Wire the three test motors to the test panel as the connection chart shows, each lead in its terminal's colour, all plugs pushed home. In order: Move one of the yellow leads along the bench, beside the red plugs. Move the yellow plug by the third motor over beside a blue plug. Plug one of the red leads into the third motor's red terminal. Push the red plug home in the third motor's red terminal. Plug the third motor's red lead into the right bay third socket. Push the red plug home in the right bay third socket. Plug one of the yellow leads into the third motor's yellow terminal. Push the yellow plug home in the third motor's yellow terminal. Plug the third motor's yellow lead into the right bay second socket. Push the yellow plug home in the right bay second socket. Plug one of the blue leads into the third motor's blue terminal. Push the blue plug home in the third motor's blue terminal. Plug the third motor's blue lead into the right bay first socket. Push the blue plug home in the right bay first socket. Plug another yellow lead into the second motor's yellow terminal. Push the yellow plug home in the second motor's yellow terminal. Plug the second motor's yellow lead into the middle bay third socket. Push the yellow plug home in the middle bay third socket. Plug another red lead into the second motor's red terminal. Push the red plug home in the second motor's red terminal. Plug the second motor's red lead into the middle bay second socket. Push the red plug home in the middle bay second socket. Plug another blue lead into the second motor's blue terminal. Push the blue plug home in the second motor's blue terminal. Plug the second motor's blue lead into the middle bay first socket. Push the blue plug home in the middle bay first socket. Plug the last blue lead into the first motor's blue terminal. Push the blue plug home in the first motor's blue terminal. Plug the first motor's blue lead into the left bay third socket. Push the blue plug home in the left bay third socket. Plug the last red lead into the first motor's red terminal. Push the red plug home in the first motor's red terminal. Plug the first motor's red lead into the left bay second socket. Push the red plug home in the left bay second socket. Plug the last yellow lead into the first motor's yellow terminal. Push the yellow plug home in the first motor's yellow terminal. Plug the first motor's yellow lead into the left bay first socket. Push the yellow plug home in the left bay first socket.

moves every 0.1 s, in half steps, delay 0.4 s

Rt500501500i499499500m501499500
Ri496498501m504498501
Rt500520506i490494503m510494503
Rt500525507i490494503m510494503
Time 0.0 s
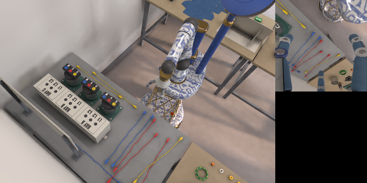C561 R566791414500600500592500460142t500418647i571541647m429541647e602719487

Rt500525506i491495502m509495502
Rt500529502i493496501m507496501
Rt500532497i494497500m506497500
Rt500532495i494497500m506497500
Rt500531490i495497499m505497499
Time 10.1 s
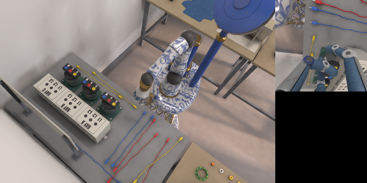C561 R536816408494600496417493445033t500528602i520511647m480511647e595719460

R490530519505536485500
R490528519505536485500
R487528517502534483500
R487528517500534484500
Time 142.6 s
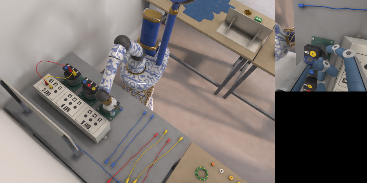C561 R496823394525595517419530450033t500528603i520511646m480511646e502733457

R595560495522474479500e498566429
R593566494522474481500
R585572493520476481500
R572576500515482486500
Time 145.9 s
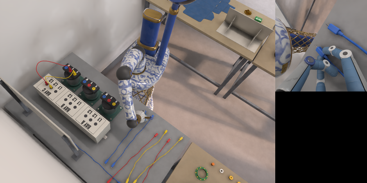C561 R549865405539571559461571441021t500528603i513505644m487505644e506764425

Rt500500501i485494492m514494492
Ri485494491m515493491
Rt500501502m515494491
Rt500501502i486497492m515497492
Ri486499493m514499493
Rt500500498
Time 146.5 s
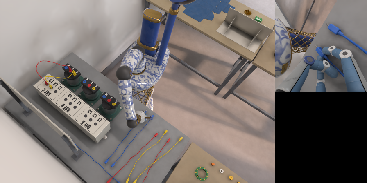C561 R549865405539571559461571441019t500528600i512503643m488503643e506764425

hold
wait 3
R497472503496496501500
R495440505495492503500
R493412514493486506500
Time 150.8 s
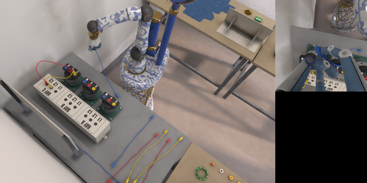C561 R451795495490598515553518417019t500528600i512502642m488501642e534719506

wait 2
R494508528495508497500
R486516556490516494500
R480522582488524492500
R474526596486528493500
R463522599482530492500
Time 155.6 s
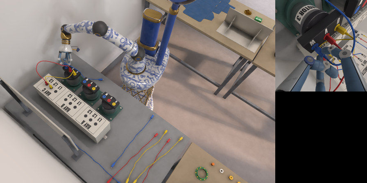C561 R398825477498563422500422437022t500528601i514504642m486504642e465748497

Ri498502503m502502503
Ri497501503m503501503
Ri498501502m502501502
Rt500500501
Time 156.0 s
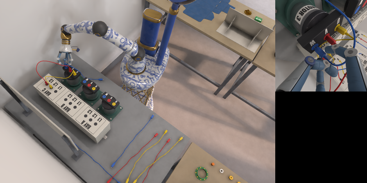C561 R398825477498563422500422437034t500528601i521509642m479509642e465748497

Rt500500502
hold
Rt500500502
R500492500504500499500
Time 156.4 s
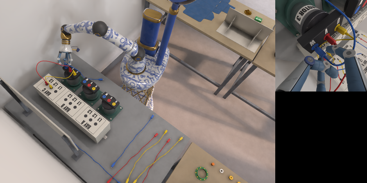C561 R398825477498563422500422437034t500528601i520512646m480512646e465748497

R500486502508500498500
R498484502510500498500e507492484
R498486502508500498500
hold
R500496502502500500500
hold
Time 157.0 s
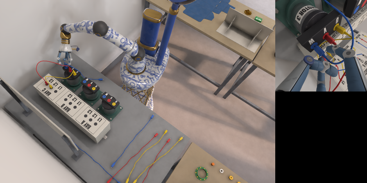C561 R398824477499566425499425434034t500528602i520512646m480512646e466747496

hold
Ri492496501m508496501
Ri486492494m514492494
Ri485491492m515491492
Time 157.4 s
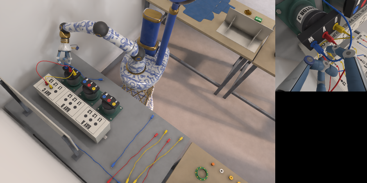C561 R398822478499568427499427432033t500528603i520512646m480512646e466746494

Ri486491492m514491492
Ri486492490m514492490
Ri486494490m515494490
hold
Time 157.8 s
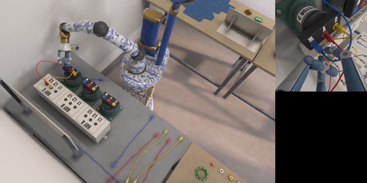C561 R398822478499568427499427432020t500528602i511507644m489507644e466746494

Rm514496491
Rt500500498i486496491
Rt500499497
hold
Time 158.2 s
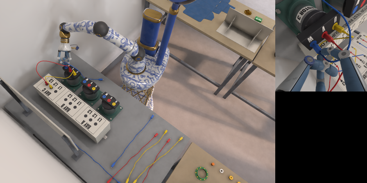C561 R398822477499568427499427432015t500528603i509503642m491502642e467746494

hold
R499508496
R501514494
R499524496
R498530500
R498530500
R498524498t500501502
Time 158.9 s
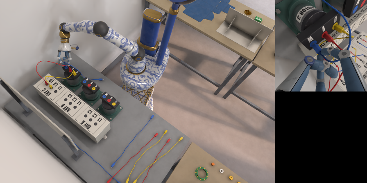C561 R398822477499568427499427432015t500527600i510503642m491502642e467746494

R500524500t500501500
R502522502t500500499
R502512498
R501502494
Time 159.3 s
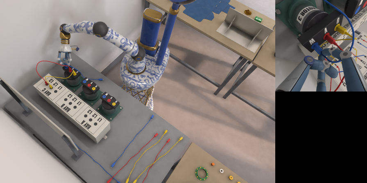C561 R398824477499567426499426433018t500527600i510507642m491507642e465747494

R498494492t500500501
R499490494
R499492496
hold
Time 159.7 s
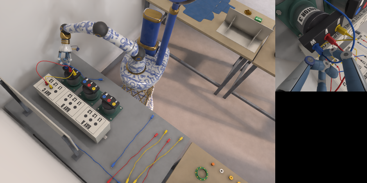C561 R398825477499567426499426433019t500528599i510509642m491508642e466747495

hold
hold
hold
hold
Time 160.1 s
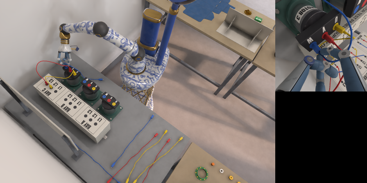C561 R398823476499568427499427432014t500528600i509501641m491500641e467746494

R500496502
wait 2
Ri505503501m494504502
Rt500500501i507504499m493504499
hold
Rt500501502i506505499m493505499
Ri509508504m491508504
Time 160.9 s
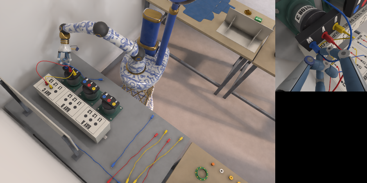C561 R398823476499568427499427432014t500528600i509500640m492500640e467746494

Rt500500499i504506505m495506505
Rt500499498i501504504m499504504
Ri499502503m501502503
Ri500501502m500501502
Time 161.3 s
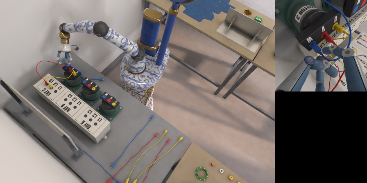C561 R398822476499568427499427432023t500528601i515504639m485504639e467746494

Ri500501502
hold
Rt500501501m500500501
Rt500501502
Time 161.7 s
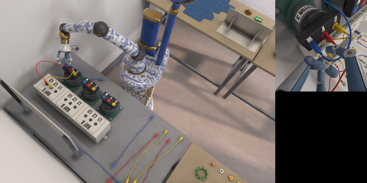C561 R398823476499568427499427432032t500528600i519511645m481511645e467746494

hold
hold
R500502500
hold
R500500500
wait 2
R500484520
R501464541502500502500
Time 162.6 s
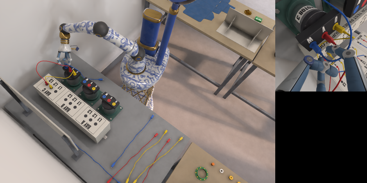C561 R398823476499568427499427432033t500528602i520511646m480511647e467746494

R504444554510502500500
R509432551518504500500
R526438535524512499500
R544454515526520498500
R558470495526526496500
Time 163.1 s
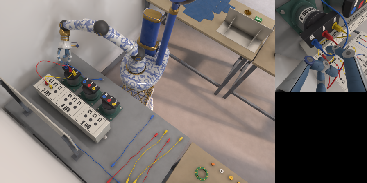C561 R398816484498570429499429430033t500529602i520511646m480511647e469744496

R564480486525528494500
R564486484525530492500
R564490482525530492500
R562494482524530490500
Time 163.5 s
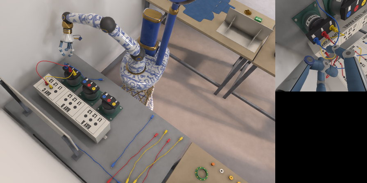C561 R404807488492580441490441420033t500528602i519511646m480511647e478735494

R560498483524530490500
R558504483524530488500
R558510483524532487500
R554516486521532485500
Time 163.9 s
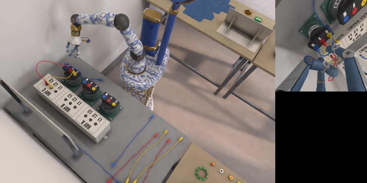C561 R419805485484591461466458416033t500529602i519511646m480511647e504722490

R552522486519532485500
R548528485519532483500
R544534486519532483500
R538540487518532482500
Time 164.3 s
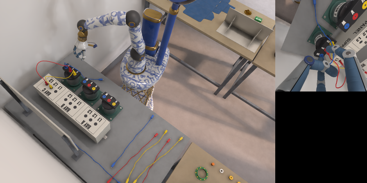C561 R430806483485596478447473420033t500528602i519511646m480511647e515719493

R534542488516530480500
R528546490516530478500
R524548490514530479500
R521552491514530479500e455520438
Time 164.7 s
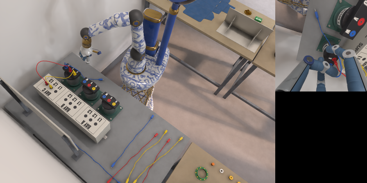C561 R441814480494600495425493434033t500528602i519511646m480511647e518719493

R517554492511530477500e448526434
R514556491511530475500
R511556493509530475500
R511560493509528475500
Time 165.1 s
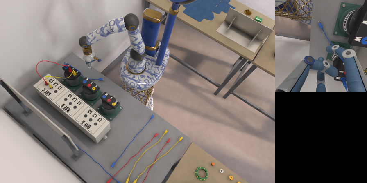C561 R446823478508600504414509449033t500529602i519511646m480511647e513720487

R513562493507528476500
R516572497504524481500
R516578498503518485500
R516572500502510491500
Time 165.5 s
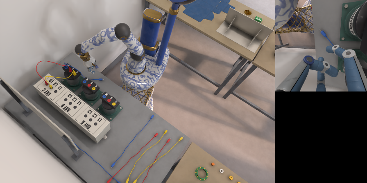C561 R450836477529595509409531473033t500528602i519511646m480511647e497729470

R513556501
R509530502
R502510502498500500500
R500500500
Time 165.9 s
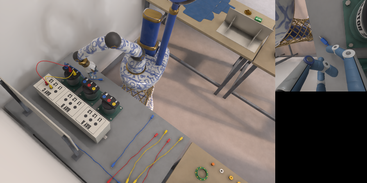C561 R453850476542591507410542486033t500529602i519511646m480511647e488737464

hold
hold
hold
R506516499
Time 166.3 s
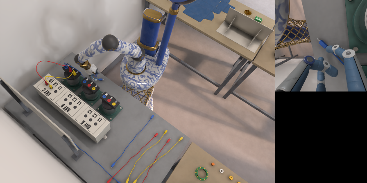C561 R455856476542590506411543487033t500528602i519511646m480511647e484740463

R512530497
R514534497
R512532497500500502500
R510528500
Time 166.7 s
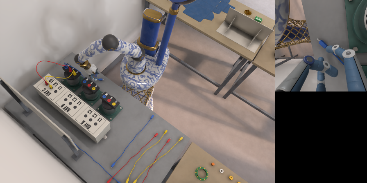C561 R455856476542591506410542486033t500529602i519511646m480511647e484740463

R508522500
R504514501
hold
Ri501501501m500502500
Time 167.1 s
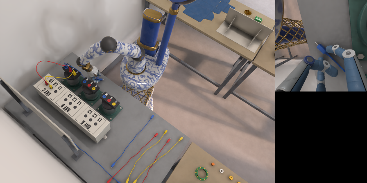C561 R458863476542591507410542487033t500528602i519511646m480511647e481743461

Ri501502501m500503500
Ri493497501m508498501
Ri490495498m511495498
Ri491496498
Ri494497498
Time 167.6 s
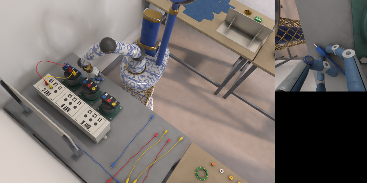C561 R458866476541591506410542487032t500528602i519511646m480510646e480744460

Ri494498499m505499498
hold
Ri493498499
hold
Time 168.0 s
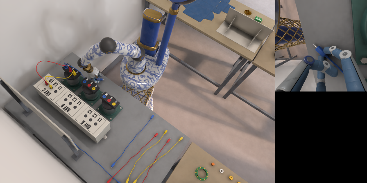C561 R458866476541591506410542487023t500529602i514507646m487507646e480744460

hold
Ri494500498
hold
hold
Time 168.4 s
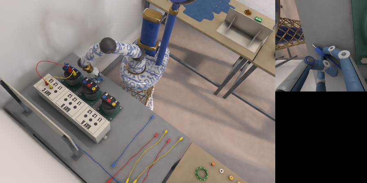C561 R458866476541591506410542487022t500528602i513506647m487507646e480744460

Ri491497497m510495498
Rt500500499i484493491m515492491
Ri485493491
Ri485496492m514496491
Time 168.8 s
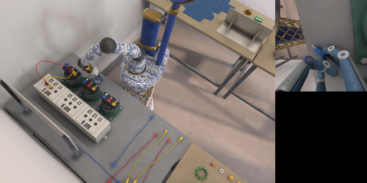C561 R458866476541591506410542487022t500528602i513505647m486507646e480744460

Ri485499493m513499493
Rt500500501i485501494m513500494
hold
hold
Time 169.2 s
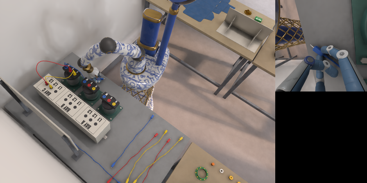C561 R458866476541591506410542487019t500528601i512500646m488502645e480744460

hold
hold
hold
R496474499498500502500
